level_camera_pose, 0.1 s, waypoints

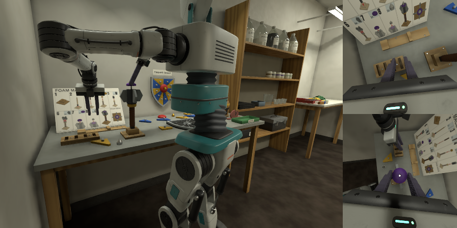R -230 22 930, -42 90 -11, -26 -1 96, 55. L -429 190 867, -14 92 36, 93 0 36, 29. Base. Camera 1100, 1 21 98, 100 -3 0
R442505483458590489474499596055 L393547467486592536593500536029 B500500500

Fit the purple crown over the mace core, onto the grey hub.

R442507483458590488473500596050
